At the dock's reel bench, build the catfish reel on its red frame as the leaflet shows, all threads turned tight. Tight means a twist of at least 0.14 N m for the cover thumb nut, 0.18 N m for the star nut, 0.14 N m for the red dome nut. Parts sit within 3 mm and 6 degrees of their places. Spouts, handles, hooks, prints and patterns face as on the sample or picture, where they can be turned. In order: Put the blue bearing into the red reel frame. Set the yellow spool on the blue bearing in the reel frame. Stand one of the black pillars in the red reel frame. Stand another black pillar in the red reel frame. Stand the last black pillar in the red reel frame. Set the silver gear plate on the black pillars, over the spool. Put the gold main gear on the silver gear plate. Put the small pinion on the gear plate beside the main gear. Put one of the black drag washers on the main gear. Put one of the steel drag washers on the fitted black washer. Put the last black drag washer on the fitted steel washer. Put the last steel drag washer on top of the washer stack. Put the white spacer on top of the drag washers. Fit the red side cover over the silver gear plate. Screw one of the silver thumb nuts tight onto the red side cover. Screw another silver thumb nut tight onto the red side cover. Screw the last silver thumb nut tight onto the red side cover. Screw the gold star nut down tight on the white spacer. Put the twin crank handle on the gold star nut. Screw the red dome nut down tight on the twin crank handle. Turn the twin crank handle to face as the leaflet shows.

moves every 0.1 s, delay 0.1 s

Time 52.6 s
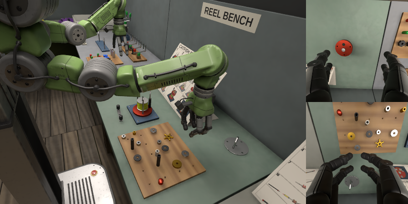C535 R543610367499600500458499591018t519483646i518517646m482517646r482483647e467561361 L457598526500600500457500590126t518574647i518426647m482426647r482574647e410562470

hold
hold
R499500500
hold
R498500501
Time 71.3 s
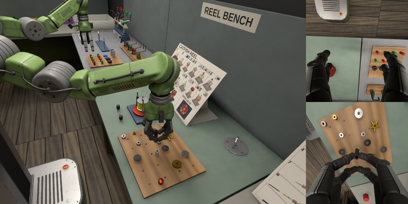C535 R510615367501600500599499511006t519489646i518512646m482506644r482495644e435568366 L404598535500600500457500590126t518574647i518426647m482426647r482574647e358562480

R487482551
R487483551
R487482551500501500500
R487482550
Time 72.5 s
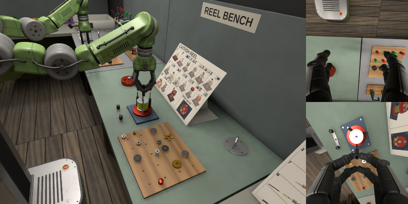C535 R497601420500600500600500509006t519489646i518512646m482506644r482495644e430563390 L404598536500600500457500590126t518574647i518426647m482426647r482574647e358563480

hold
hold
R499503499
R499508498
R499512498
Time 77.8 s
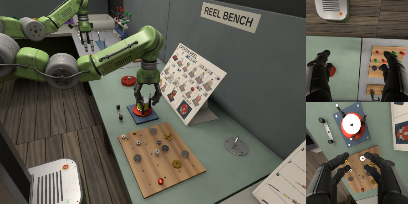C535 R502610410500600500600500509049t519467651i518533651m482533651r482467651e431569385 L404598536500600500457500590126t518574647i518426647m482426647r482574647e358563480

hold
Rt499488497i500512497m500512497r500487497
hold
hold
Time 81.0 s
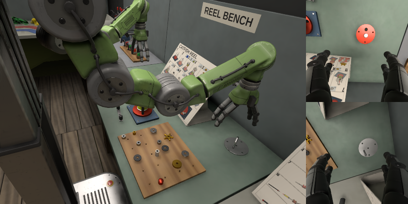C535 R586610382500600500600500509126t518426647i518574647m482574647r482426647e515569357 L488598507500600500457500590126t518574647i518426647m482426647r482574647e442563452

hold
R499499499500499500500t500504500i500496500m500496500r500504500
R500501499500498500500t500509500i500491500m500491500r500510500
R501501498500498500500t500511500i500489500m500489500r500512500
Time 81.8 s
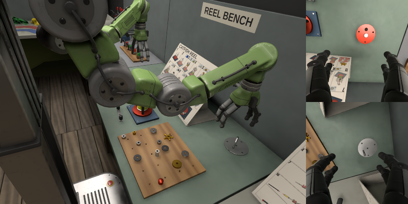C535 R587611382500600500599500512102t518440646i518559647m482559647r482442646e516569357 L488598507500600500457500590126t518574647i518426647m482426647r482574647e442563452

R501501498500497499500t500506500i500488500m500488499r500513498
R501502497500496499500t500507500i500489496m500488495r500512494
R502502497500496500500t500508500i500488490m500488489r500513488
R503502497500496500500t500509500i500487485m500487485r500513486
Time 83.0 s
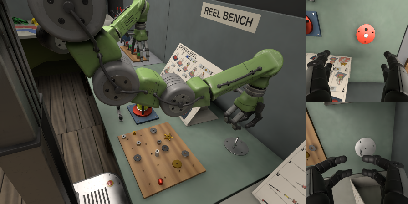C535 R591615379500600500595500531030t518472631i518518631m482517631r482482631e519568356 L488598507500600500457500590126t518574647i518426647m482426647r482574647e442563452

R503504497500494500500t500507500
R503504497500494500500t500507500
R504504497500494500500t500506500
R504504497500495500500t500501500i500499500m500499500r500501500
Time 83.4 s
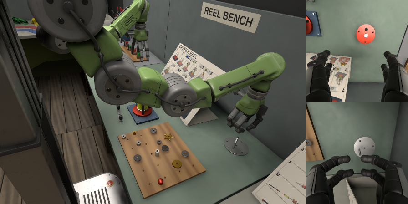C535 R593617378500600500592500540020t518480631i518516631m482516631r482484630e520568356 L488598507500600500457500590126t518574647i518426647m482426647r482574647e442563452

R502504497500495500500t500502499i500496498m500495498r500504498
R503503497501495499500t500502500i500500501m500499500r500500501
R503503498501495499500t500503499i500498499m500498499r500502499
R502504498500496500500t500501500i500502501m500502501r500498501
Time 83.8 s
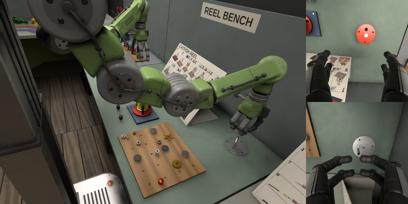C535 R594619377500600500588500547014t518483630i518514630m482513630r482486630e521568356 L488598507500600500457500590126t518574647i518426647m482426647r482574647e442563452

R501504498500496500500
R502504498500496500500m500502501
R502503498500496500500
R501503498500497500500
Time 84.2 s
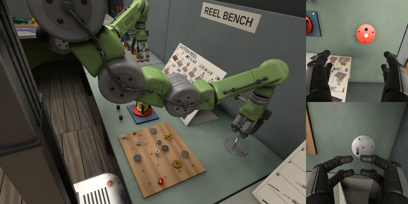C535 R596621376500600500585500552015t518484630i518515631m482515630r482485630e522568356 L488598507500600500457500590126t518574647i518426647m482426647r482574647e442563452

R501503498500497499500
R501503498
R500503499500498500500
R500503499
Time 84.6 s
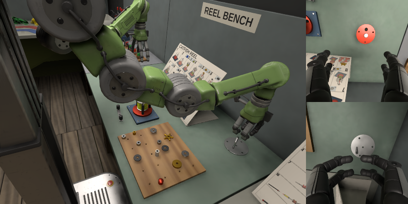C535 R597623376500600500583500556015t518484630i518515631m482515631r482485631e522568355 L488598507500600500457500590126t518574647i518426647m482426647r482574647e442563452

R500503499500499500500
R499502499
R499501499
hold
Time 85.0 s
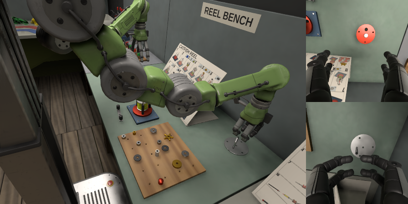C535 R597624376500600500582500557015t518484630i518515631m482515631r482485631e523568355 L488598507500600500457500590126t518574647i518426647m482426647r482574647e442563452

hold
hold
R499509500
R499518499
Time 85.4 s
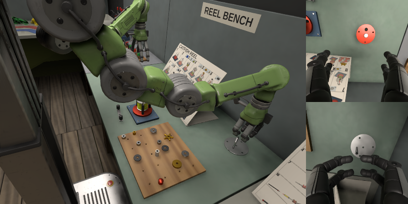C535 R597625376500600500582500557015t518484630i518515631m482515631r482485631e523568355 L488598507500600500457500590126t518574647i518426647m482426647r482574647e442563452

R499522499
R500520499
R499516499
R499511499
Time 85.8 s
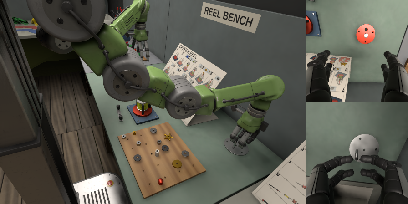C535 R597634376500600500582500557015t518484630i518515631m482515631r482485631e523569355 L488598507500600500457500590126t518574647i518426647m482426647r482574647e442563452

hold
hold
hold
hold
Rt500505500i500495500m500495500r500505500
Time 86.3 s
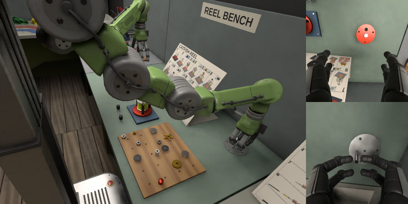C535 R597636376500600500582500557015t518484630i518515631m482515631r482485631e523570355 L488598507500600500457500590126t518574647i518426647m482426647r482574647e442563452

R499500499500501500500
R499500499500500500500t500505500i500495500m500495500r500505500
Rt500504500i500495500m500495500r500505500
Rt500498500i500495500m500495500r500505500
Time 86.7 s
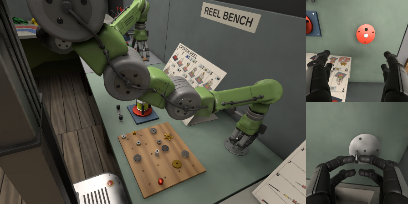C535 R597636375500600500582500557006t518489630i518511631m482510631r482489631e523570355 L488598507500600500457500590126t518574647i518426647m482426647r482574647e442563452

R499499500i500500499m500495500r500505500
Rt500501499i500497498m500498499r500502499
Rt500507497i500493495m500494495r500506495
Rt500510495i500487492m500489492r500511492
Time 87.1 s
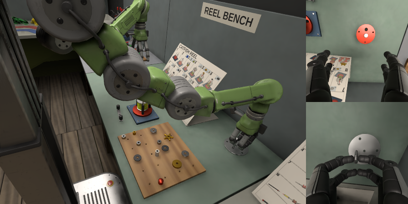C535 R597636376500600500582500557005t518488630i518509630m482507631r482493631e523570355 L488598507500600500457500590126t518574647i518426647m482426647r482574647e442563452

Rt500509494i500486491m500488491r500512491
Rt500509495i500485491m500488493r500512493
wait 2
Rm500488492
hold
R499498499
R499493499
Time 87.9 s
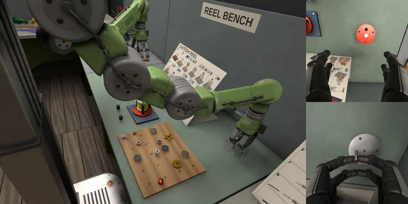C535 R597636376500600500582500557002t518490630i518508630m482506629r482494629e523570355 L488598507500600500457500590126t518574647i518426647m482426647r482574647e442563452

R497486500
R491478502
R482474505
R467473509500501500500
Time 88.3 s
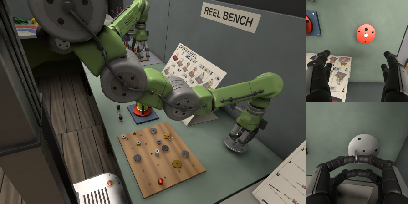C535 R595630376500600500582500557002t518490630i518508630m482506629r482494629e521571355 L488598507500600500457500590126t518574647i518426647m482426647r482574647e442563452

R453475513500502500500
R446478514500503501500
R444480515500503501500
R444481516500502501500
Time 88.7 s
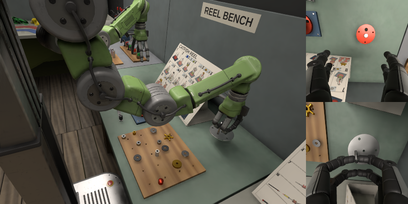C535 R576620381501600500584499555002t518490630i518508630m482506629r482494629e507576355 L488598507500600500457500590126t518574647i518426647m482426647r482574647e442563452

R445481516500502501500
R445482516500502502500
R444482517500503502500
R445482519
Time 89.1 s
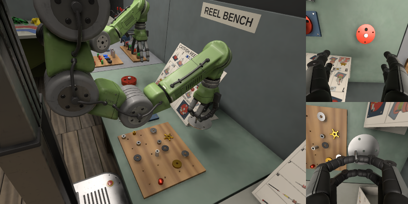C535 R552612388501600500585499552002t518490630i518508630m482506629r482494629e490578353 L488598507500600500457500590126t518574647i518426647m482426647r482574647e442563452

R446483521500502501500
R447484524500503501500
R448486527500503501500
R450487531500502501500
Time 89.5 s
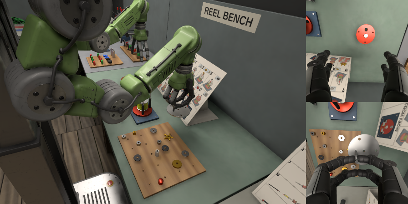C535 R529605397501600500588499548002t518490630i518508630m482506629r482494629e477572349 L488598507500600500457500590126t518574647i518426647m482426647r482574647e442563452

R452489534500502501500
R453490536500503502500
R454491538501503501500
R456493538501502501500
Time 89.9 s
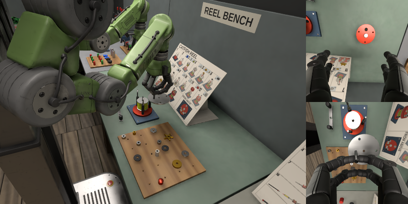C535 R509600412501600499589500545002t518490630i518508630m482506629r482494629e472566350 L488598507500600500457500590126t518574647i518426647m482426647r482574647e442563452

R459497536501502501500
R468503528501502501500
R478507519
R489506509
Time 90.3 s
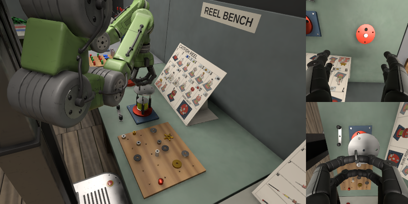C535 R494600426501600499591500543002t518490630i518508630m482506629r482494629e471565357 L488598508500600500457500590126t518574647i518426647m482426647r482574647e442563452

hold
R499499498
R499499498
hold
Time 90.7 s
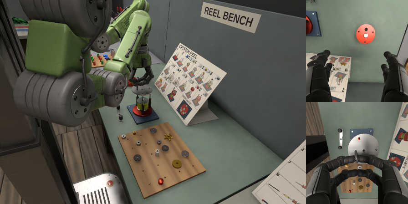C535 R492601427500600500591500543002t518490630i518508630m482506629r482494629e471567358 L488598508500600500457500590126t518574647i518426647m482426647r482574647e442563452

hold
hold
R500500498
hold
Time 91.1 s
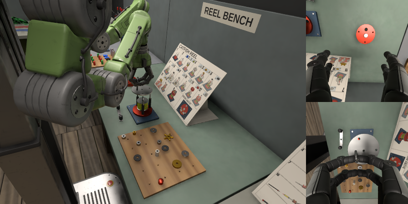C535 R492602427500600500590500543002t518490630i518508630m482506629r482494629e471567358 L488598508500600500457500590126t518574647i518426647m482426647r482574647e442563452

hold
hold
R499499499501501499500
R499499499502501498500
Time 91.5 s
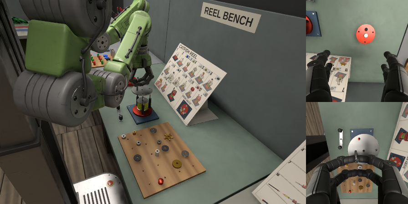C535 R492602427500600500591500542002t518490630i518508630m482506629r482494629e471567358 L488598508500600500457500590126t518574647i518426647m482426647r482574647e442563452

R500499498502501498500
R500499498502502499500
R500500498503502499500
R500499499503501498500
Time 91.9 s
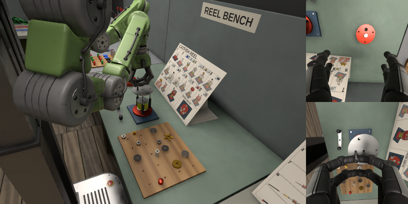C535 R492602427502600503592497540002t518490630i518508630m482506629r482494629e470569357 L488598508500600500457500590126t518574647i518426647m482426647r482574647e442563452

hold
R499499499
hold
hold
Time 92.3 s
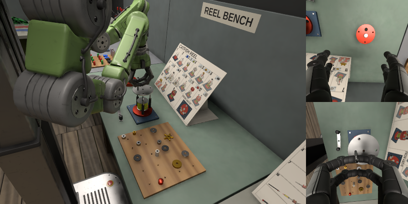C535 R492602427504600505592495539002t518490630i518508630m482506629r482494629e470571356 L488598508500600500457500590126t518574647i518426647m482426647r482574647e442563452

R500504498
R500509498
R499510499501499500500
R499507499
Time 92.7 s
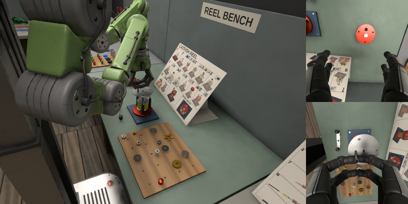C535 R492605427504600505592495540002t518490630i518508630m482506629r482494629e470572356 L488598508500600500457500590126t518574647i518426647m482426647r482574647e442563452

R500504499
hold
hold
hold
R499505498e499501498
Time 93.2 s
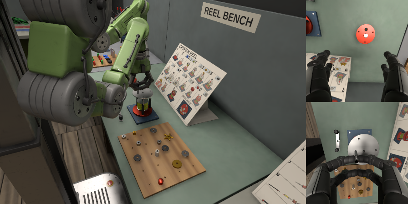C535 R492606427504600505591495540002t518490630i518508630m482506629r482494629e470575356 L488598508500600500457500590126t518574647i518426647m482426647r482574647e442563452

R499511498
R499517499
R499518499
R499515499
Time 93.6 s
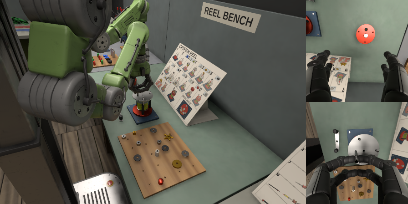C535 R492611427504600505591495540002t518490630i518508630m482506629r482494629e470577355 L488598508500600500457500590126t518574647i518426647m482426647r482574647e442563452

R500509499
R500504499
hold
R499499498
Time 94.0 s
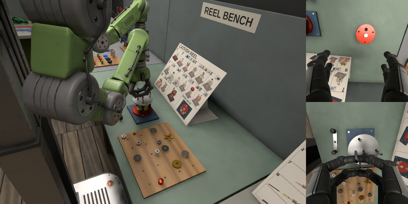C535 R492616427504600505591495540002t518490630i518508630m482506629r482494629e470580354 L488598508500600500457500590126t518574647i518426647m482426647r482574647e442563452

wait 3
Rt500505497i500492495m500493496r500506496
Rt500500499i500499500m500499500r500501500
Rt500499500i500501500m500501500r500499500
Rt500498500i500502500m500502500r500498500
Rt500498500m500502500r500498500
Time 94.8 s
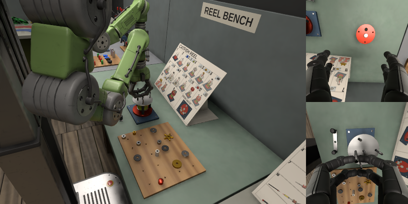C535 R492616427504600505591495540005t518489630i518510631m482507630r482493630e470580354 L488598508500600500457500590126t518574647i518426647m482426647r482574647e442563452

Rt500497500i500502500m500503500r500497500
Rt500496500i500505499m500506500r500494500
Rt500498500m500506500r500494500
Ri500503500r500495501
Rm500503501
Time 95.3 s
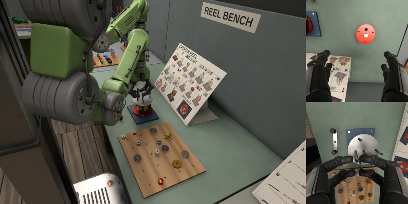C535 R492616427504600506591494540013t518485631i518514630m482512630r482488630e470580354 L488598508500600500457500590126t518574647i518426647m482426647r482574647e442563452

hold
hold
R499492499499500501500
R499484499497500502500
